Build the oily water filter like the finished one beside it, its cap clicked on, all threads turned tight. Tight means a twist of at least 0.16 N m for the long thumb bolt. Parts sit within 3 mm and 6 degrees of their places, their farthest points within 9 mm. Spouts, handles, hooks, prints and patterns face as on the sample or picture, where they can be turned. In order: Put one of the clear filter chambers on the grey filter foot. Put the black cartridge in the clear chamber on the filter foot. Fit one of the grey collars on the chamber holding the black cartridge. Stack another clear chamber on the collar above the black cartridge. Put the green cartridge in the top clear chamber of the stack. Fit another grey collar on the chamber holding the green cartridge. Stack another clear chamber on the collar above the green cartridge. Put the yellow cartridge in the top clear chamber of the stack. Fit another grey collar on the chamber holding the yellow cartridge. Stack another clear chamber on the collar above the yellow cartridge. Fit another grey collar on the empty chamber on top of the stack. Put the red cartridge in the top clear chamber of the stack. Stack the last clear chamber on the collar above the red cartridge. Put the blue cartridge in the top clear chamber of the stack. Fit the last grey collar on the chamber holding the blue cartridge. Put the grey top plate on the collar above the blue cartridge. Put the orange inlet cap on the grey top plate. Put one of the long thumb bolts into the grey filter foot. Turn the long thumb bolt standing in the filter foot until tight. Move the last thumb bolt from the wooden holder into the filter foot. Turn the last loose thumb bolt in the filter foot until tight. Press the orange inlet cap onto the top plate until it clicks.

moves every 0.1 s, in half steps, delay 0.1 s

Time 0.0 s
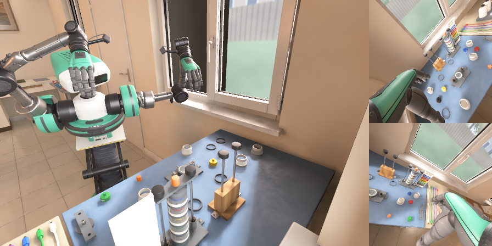C524 R414539420500600501540501408096t515488623i521606624m504606625r487607622l472604602e328525423 L503554475500600500462500592096t515512623i521394624m504394625r487393622l472396602e489578538

hold
Lm500502500
Li498500500m500519499r500511501l500502501
Li496500500m500544485r500542494l502524507
Li495500500m502555462r502563467l506554496
Lm502541456r503551448l507561468
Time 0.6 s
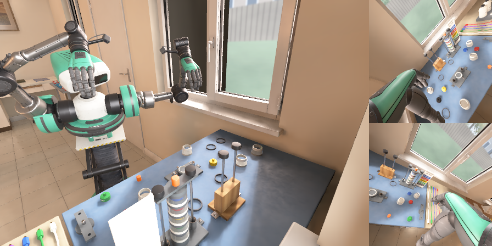C524 R414539420500600501540501408096t515488623i521606624m504606625r487607622l472604602e328525423 L503554475500600500462500592092t515512623i519394624m504416623r487409622l472402605e489578538

Li498500500m502518469l505539455
Ll501511465
Lm500501494l500499483
Lm500500495r500500495
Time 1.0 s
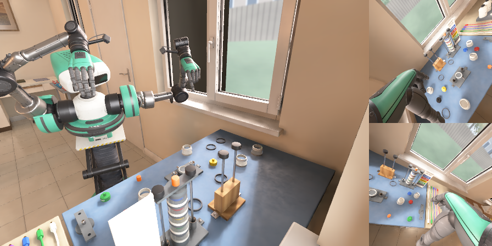C524 R414539420500600501540501408096t515488623i521606624m504606625r487607622l472604602e328525423 L503554475500600500462500592072t515512623i516395624m506456579r490460571l478461564e489578538

Rm500498500 Ll501500497
Ri498500500m500481499r500489501l500498501
Ri496500500m500456485r500458494l502476507
Ri495500500m502445462r502437467l506446496
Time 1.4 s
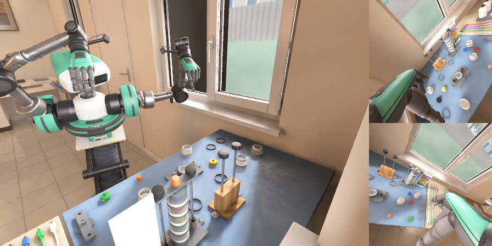C524 R414539420500600501540501408096t515488623i521606624m504601625r487604622l472604603e328525423 L503554475500600500462500592072t515512623i516395624m506456574r490460567l479461560e489578538

Rm502459456r503449447l507439468
Ri498500500m502482469r502476456l505461455
Rr501496479l501489465
Rm500499493l500501483
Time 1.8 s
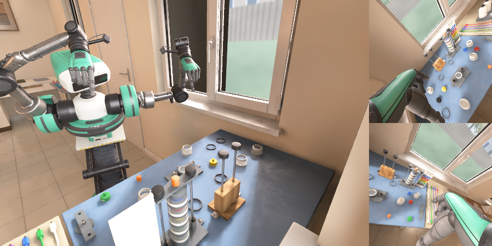C524 R414539420500600501540501408071t515488623i516604624m506544580r490539572l479538570e328525423 L503554475500600500462500592072t515512623i516394624m506456574r490460567l479461560e489578538

Rr500500498
Rr500501496l501500497 B501504500
B504516500
Rr500500498 B509531500
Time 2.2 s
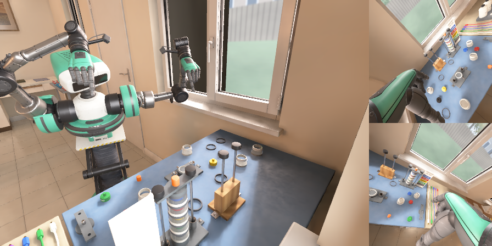C524 R415539420500600501540501408072t515488623i516605624m506543575r490540568l479539560e328525423 L503553475500600500462500592072t515512623i516394624m506456574r490460567l479461560e489578538

Rr500500499 B513545499
L515508502 B516554500
B516558500
B515555500
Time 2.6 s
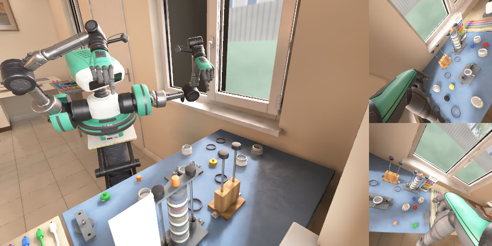C524 R435540422500600501540501408072t515488623i516605624m506543575r490540566l479539560e345525425 L524554477500600500462500592072t515512623i516394624m506456574r490460567l479461560e507578540

B513546499
B510534499
R490498498 B506519500
hold
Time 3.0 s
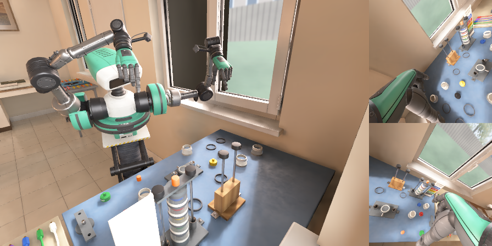C524 R453540425499600501539501408072t515488623i516605624m506543575r490540566l479539560e366525428 L542554480499600500462500592072t515512623i515394624m506456574r490460567l479461560e527578542

hold
hold
hold
hold
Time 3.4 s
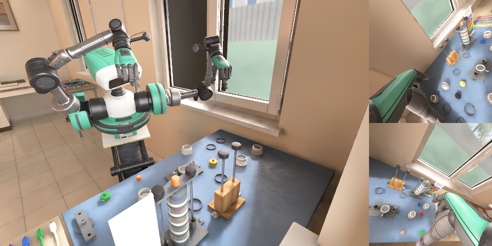C524 R453539424500600501539501408072t515488623i516605624m506543575r490540566l479539560e367525428 L541553479500600500462500592072t515512623i515394624m506456574r490460567l479461560e528578542

hold
L499498499
L494496497500502497500
L493498493
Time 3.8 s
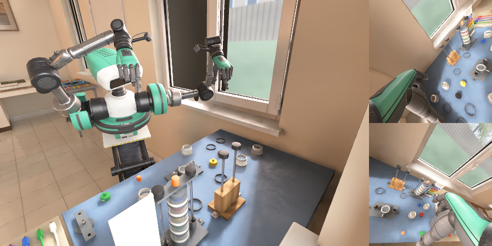C524 R454540424500600501539501408072t515488623i516605624m506543575r490540566l479539560e367525428 L542554479500600500462500592072t515512623i515394624m506456574r490460567l479461560e529578542

L493500490502504496500
L492502486503504494500
L489502483505506493500
L487502480503508492500
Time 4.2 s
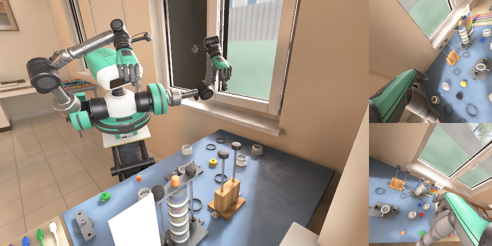C524 R454540425500600501539501408072t515488623i516605624m506543575r490540566l479539560e367525428 L541554477503600502464500593072t515512623i515394624m506456574r490460567l479461560e528576542

L485502478505508490500
L488504478505508490500
L488506478505508490500e499488501
L487510480506508489500e499490501
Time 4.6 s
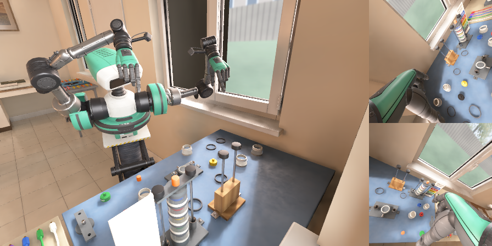C524 R454540424500600501539501408072t515488623i516605624m506543575r490540566l479539560e367525428 L538554473510599505470499595072t515512623i515394624m506456574r490460567l479461560e528573542

L488512481506508489500e497492503
L491518484505508490500e489482521
L493520487505508490500e485480531
L496526493506506492500e483482535
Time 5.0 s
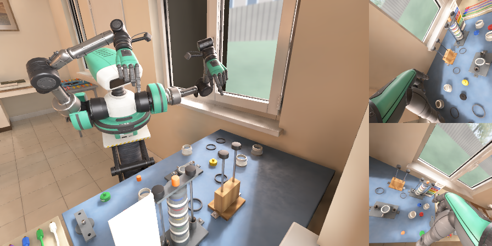C524 R454540424500600501539501408072t515488623i516605624m506543575r490540566l479539560e367525428 L536557469518598508475497597072t515512623i515394624m506456574r490460567l479461560e528571543

L497534497506506495500e485492533
L500538497504506496500e486498529
L501538499504506499500e486498526
L504542502503504500500e486504529
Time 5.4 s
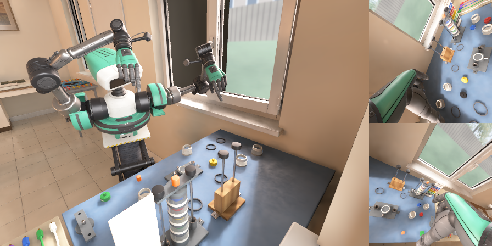C524 R454539425500600501539501408072t515488623i516605624m506543575r490540566l479539560e367525428 L536564467523597511480494598072t515512623i515394624m506456574r490460567l479461560e525568549

L505544506503504503500e486510529
R499498501 L504546507501504504500e485512531
L502550509500504506500e485518528
L500550508498504507500e486524526
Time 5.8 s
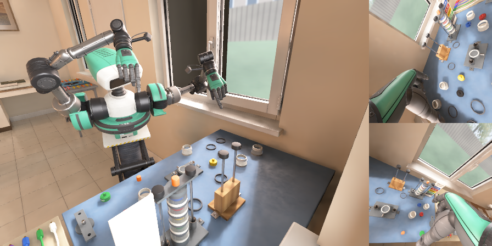C524 R454540425500600501539501408072t515488623i516605624m506543575r490540566l479539560e367525428 L537573468521597512483492598072t515512623i516394624m506456574r490460567l479461560e522570555

L498552507498504510500e488528525
L496550504497504511500e488526522
L491550502495506513500e488528519
L490546501495506513500e488528519
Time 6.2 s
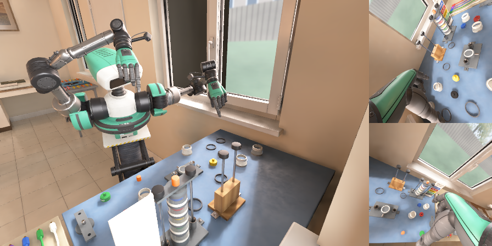C524 R454539425500600501539501408072t515488623i516605624m506543575r490540566l479539560e367525428 L536584469515598509486493599072t515512623i515394624m506456574r490460567l479461560e519575561

L487542498494506511500e490528515
L486538497494504511500e493530510
L486534497494504511500e493530510
L486530497494504511500e493524507
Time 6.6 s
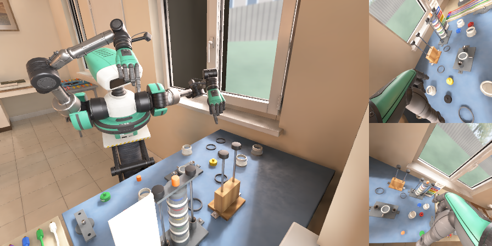C524 R454539425500600501539501408072t515488623i516605624m506543575r490540566l479539560e367525428 L533592468507600505491496599072t515512623i515394624m506456574r490460567l479461560e517581564

L486524494494504508500e494520505
L486520494495504507500e496516504
L490514495497504506500e499514501
L493510498e499512501
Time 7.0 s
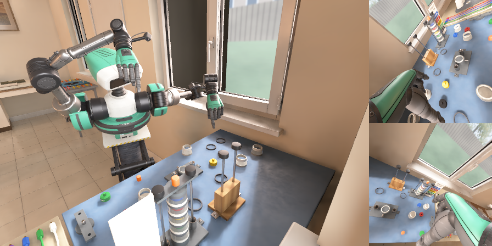C524 R454539425500600501539501408072t515488623i516605624m506543575r490540566l479539560e367525428 L530598467501600501494499600072t515512623i515394624m506456574r490460567l479461560e515585565

L496504498499502501500
hold
hold
hold
hold
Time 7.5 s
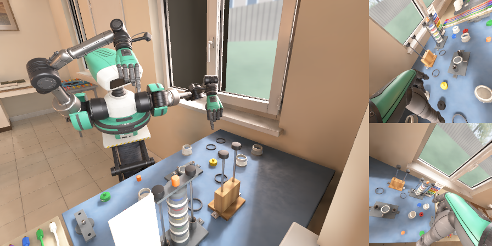C524 R454539424500600501539501408072t515488623i516605624m506543575r490540566l479539560e367525428 L530598467500600500495500600072t515512623i515394624m506456574r490460567l479461560e515587565

hold
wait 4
R501504501503500500500
R505514506507500499500
R510526510516500496500
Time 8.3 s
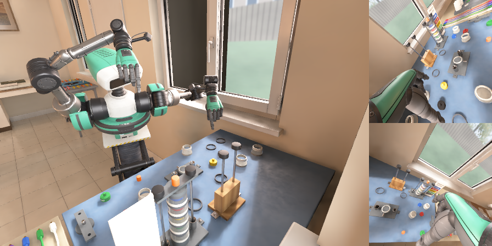C524 R454540425500600502539502408072t515488623i516605624m506543575r490540566l479539560e367525428 L530598467500600500495500600072t515512623i515394624m506456574r490460567l479461560e515587565

R514538515524500497500e503514483
R518548522533500497500e505520479
R519558532541502497500e508528473
R521566540550504498500e508538468
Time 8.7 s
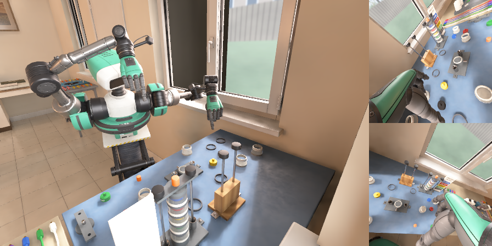C524 R457549430502598521539518410072t515488623i516605624m506543575r490540566l479539560e368528424 L530598467500600500495500600072t515512623i515394624m506456574r490460567l479461560e515586565

R519568550558506498500e509544462
R517568560566508501500e509552459
R513562570575514504500e509558459
R511558577582518509500e510570458
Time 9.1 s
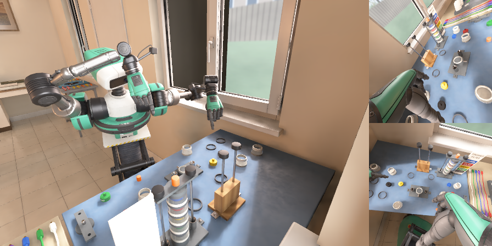C524 R461562442504580560535555424072t515488623i516606624m506543575r490540566l479539560e370537417 L530598467500600500495500600072t515512623i515394624m506456574r490460567l479461560e515586565

R509542584591522513500e506574459
R515518587600530517500e502582460
R527478579605540517500e497576467
R542438560606548514500e495558477
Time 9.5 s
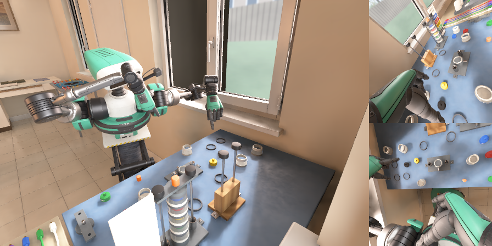C524 R464566461514528595517594470072t515488623i515606624m506543575r490540566l479539560e372552409 L530598467500600500495500600072t515512623i515394624m506456574r490460567l479461560e515586565

R554406529599554512500e489538485
R559390499592556511500e485526490
R558384474590556512500e483522491
R554388453594556516500e483524491
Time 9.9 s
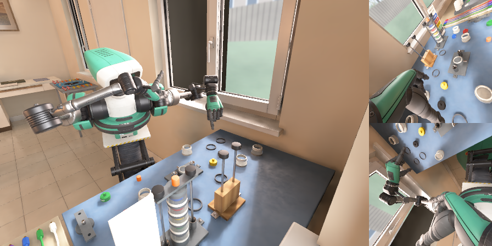C524 R477545465549467580508594533072t515488623i515606624m506543575r490540566l479539560e370560405 L530598467500600500495500600072t515512623i515394624m506456574r490460567l479461560e515586565

R548396428601554521500e482520492
R540408408605550522500e480516494
R533428391608546525500
R524450379609544527500
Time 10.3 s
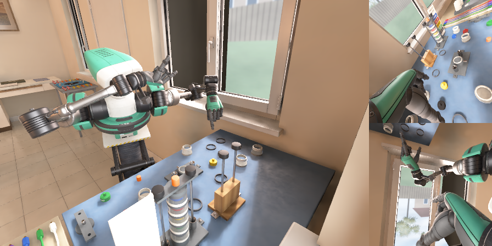C524 R488524447578440521518552583072t515488623i515606624m506543575r490540566l479539560e367564404 L530598467500600500495500600072t515512623i515394624m506456574r490460567l479461560e515586565

R518474372612540527500
R509500369614538526500
R498524371614538526500
R488546381611536526500
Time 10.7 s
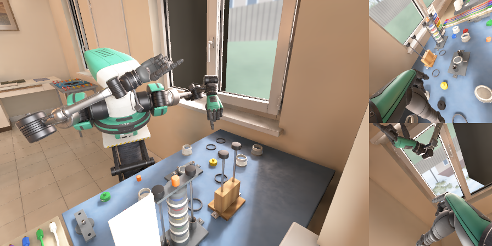C524 R491522418585467458539484591072t515488623i515606624m506543575r490540566l479539560e363568403 L530598467500600500495500600072t515512623i515394624m506456574r490460567l479461560e515587565

R479564392609536524500e480518496
R471580407605536522500e482512498
R463590422600538522500
R456596440594538522500
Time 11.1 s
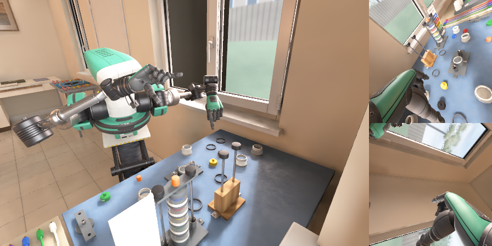C524 R486538396572526435564438546072t515488623i515606624m506543575r490540566l479539560e359571402 L530598467500600500495500600072t515512623i515394624m506456574r490460567l479461560e515587565

R451598456588538522500
R445596470583538522500
R441594481576538523500e486504499
R441590492567536522500e490502501
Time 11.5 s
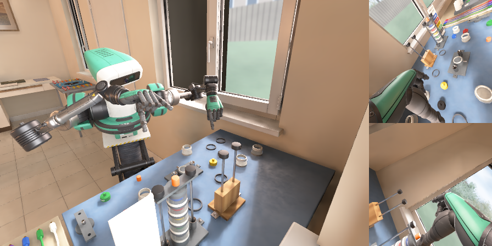C524 R477558389551568447577437493072t515488623i515606624m506543575r490540566l479539560e356575402 L530598467500600500495500600072t515512623i515394624m506456574r490460567l479461560e515587565

R443586498558536525500e494508500
R447582505550534525500e500514500
R452580507543530526500e504518499
R457572507536526524500e506518500
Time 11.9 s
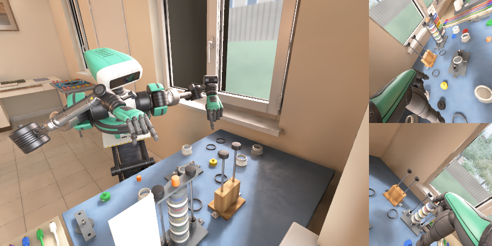C524 R464578389527592473578462451072t515488623i515606624m506543575r490540566l479539560e354578402 L530598467500600500495500600072t515512623i515394624m506456574r490460567l479461560e515586565

R464566509530522524500e507520499
R470556509525520521500e510518499
R474550507519516518500e510518499
R479536506514512515500e507514502
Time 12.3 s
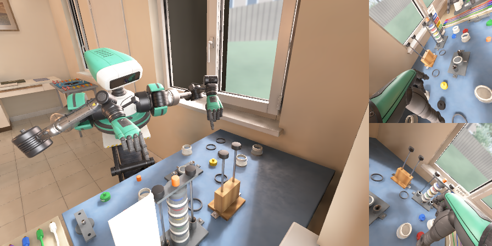C524 R455593392507600494571490431072t515488623i515606624m506543575r490540566l479539560e355582401 L530599467500600500495500600072t515512623i515394624m506456574r490460567l479461560e515587565

R484526506511508512500
R491514505507504507500 L499498501
R497508503503502503500
hold
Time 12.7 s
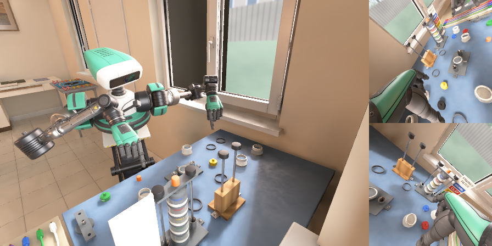C524 R451598393500600500568500427072t515488623i515606624m506543575r490540566l479539560e356584402 L529598467500600500495500600072t515512623i515394624m506456574r490460567l479461560e515586565

hold
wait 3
R499498499
R497498500
hold
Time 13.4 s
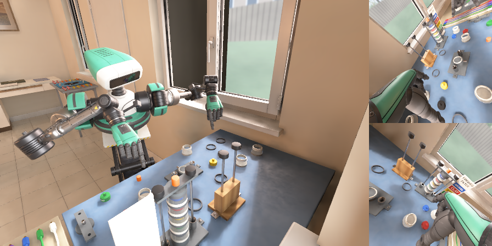C524 R451598393500600500568500427072t515488623i515606624m506543575r490540566l479539560e356584402 L529598467500600500495500600072t515512623i515394624m506456574r490460567l479461560e515586565

hold
hold
R504520499500498500500t500504501i500496501 L510520499500486500500t500496501i500504501
R507546496500496500500t500510501i500491501 L526546498500470500500t500490501i500509501
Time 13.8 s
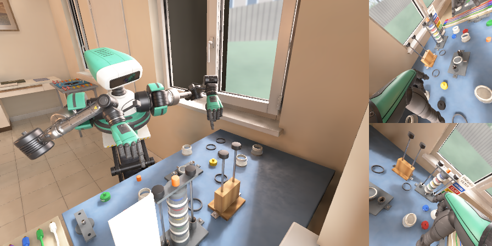C524 R451598393500600500568500427072t515488623i515606624m506543575r490540566l479539560e356584402 L529598467500600500495500600072t515512623i515394624m506456574r490460567l479461560e515586565

R513578493500494500500t500511501i500489501 L538578497500456500500t500489501i500511501e481506520
R517600492500494500500t500508500 L545596496500448500500t500487500i500513500e482504519
R517608492500494500500t500505500i500494500 L548604496499444499500t500488500i500513500e487496512
R516598494500494500500 L545598496499448499500t500487500i500513500e497488503
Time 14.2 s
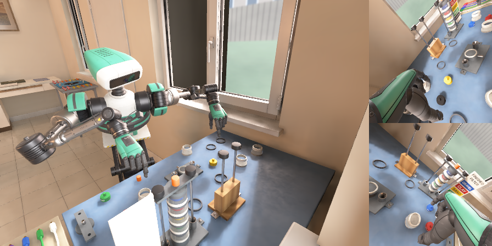C524 R454613392500600500571500429055t515499624i516594625m506543575r490540566l479539560e355591402 L537613466499600501467499595053t515500624i516407625m506456574r490460567l479461560e512587569

R510574496500494500500t500508501i500491501m500500498r500501498l500500498 L530576497499464499500t500486500i500513500e501492499
R506544497t500502500i500499500m500500499r500501500l500500499 L513548499499482499500t500488500i500513500e501494499
R500524500l500500501 L504524502t500490500i500512500
Rm500500501r500500501l500500501 L501506501t500491500i500510500
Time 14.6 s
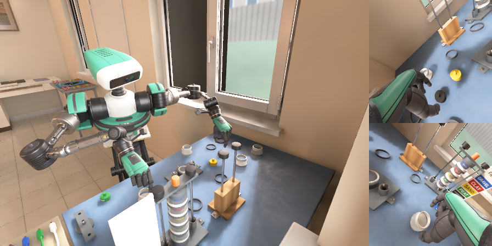C524 R456629391500600500573501432045t515505625i516587626m506543573r490541565l479539559e354598404 L543629465500600500444500583029t515484624i516424625m506456574r490460567l479461560e512585569

Lt500491500i500504500
Lt500498500i499504500
Lt500497500i499502500
Lt500498499i500503499r500499499l500500499
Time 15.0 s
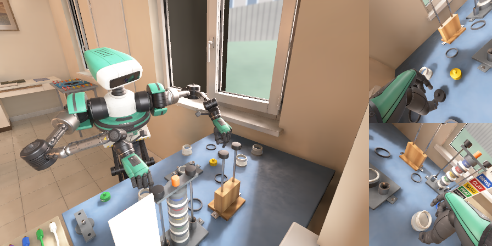C524 R456630391500600500573500432049t515503624i516590625m506543574r490541566l479539560e354598404 L543630465500600500443500582015t515475624i515433625m506456574r490460566l479461560e511585569

Lt500492498i501507498m500500497r500500498l500500498
Lt500499500i500501500m500500501r500499500l500499500
Lt500497500i500503500m500500499r500500499l500500499
Lt500495499i500506499m500500497r500500497l500500498
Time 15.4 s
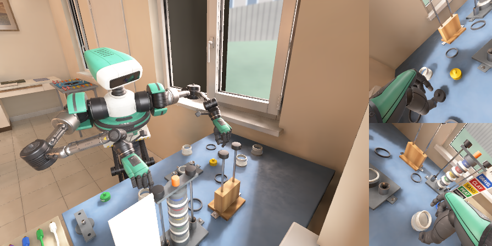C524 R456630391500600500573500432049t515503624i516590625m506543574r490541566l479539560e354598404 L543630465500600500443500582009t515471624i516437625m506457573r490460566l479461559e511585569

R500502500 Lt500501501i500498501m500500501r500500501l500500501
R499514499 Lm500500502
R497530497 Li499494501m500500502r500500502l500500502
R497538497 Lt500502500m500500501
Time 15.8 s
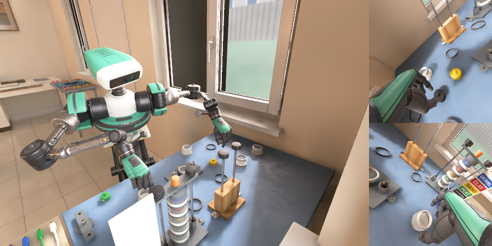C524 R456631391500600500573500432049t515503624i516590625m506543574r490541566l479539560e354599404 L543630465500600500443500582009t515470624i516436625m506457573r490460566l479461559e511585569

R500536497
R499532499
R500524500t500503500i500496500
R500512500t500509500i500490500
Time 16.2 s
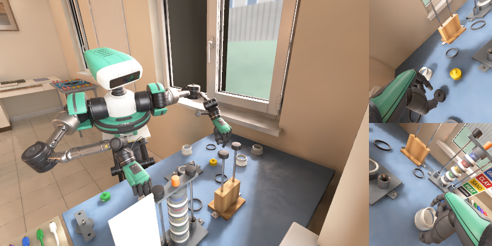C524 R456639390500600500573500432049t515503624i516590625m506543574r490541566l479539560e353602405 L543630465500600500443500582012t515472624i515434625m506457574r490460566l479461560e511585569

R500504500t500502500i500497500
R500500500500498500500t500506500i500494500m500500499r500500499l500500499
Rt500510500i500490500m500500497r500500497l501500497
R499498499500498500500t500511500i500489500
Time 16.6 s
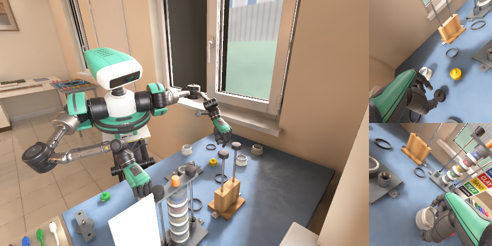C524 R456640390500600500574500432039t515509624i516582625m506544574r490541566l479539559e352603405 L543630465500600500443500582012t515472624i515434625m506457574r490460566l479461560e511585569

Rt500511499i500490499m500500497r500500497l501501497
Rm501500497r500500497l501500497
Ri501490499m501500497l500500498
Rm500500497r500500497l500500498
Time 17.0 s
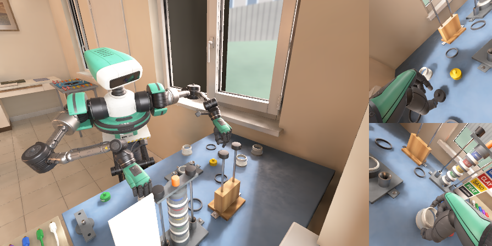C524 R456640390500600500574500433035t515512624i515580625m506544570r490540562l479539555e352603405 L543630465500600500443500582012t515472624i515434625m506457574r490460566l479461560e511585569

Rm500500497r500500497l500500498
hold
R499490501m500500497r500501497l500501498
R503480506
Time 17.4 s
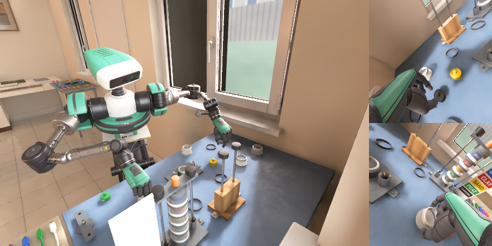C524 R456640390500600500574500433035t515512624i515580625m506544567r490540559l479539553e352603405 L543630465500600500443500582012t515472624i515434625m506457574r490460566l479461560e511585569

R520464519
R542454540m500501498r499501499l500501499e548480491
R563454559e572478493
R575464569e585484500
